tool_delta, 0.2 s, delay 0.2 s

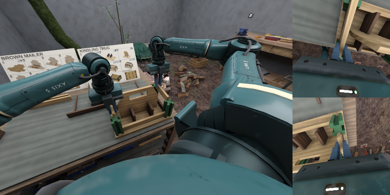R 69 327 457, 7 98 -18, 92 1 39, 11. L -149 335 278, -1 100 2, 92 0 39, 11. Base. Head -43 43. Camera 490, 0 68 73, 100 0 0

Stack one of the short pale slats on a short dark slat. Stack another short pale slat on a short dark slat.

R503500517500500500489 L500500518500500500489 B500500500
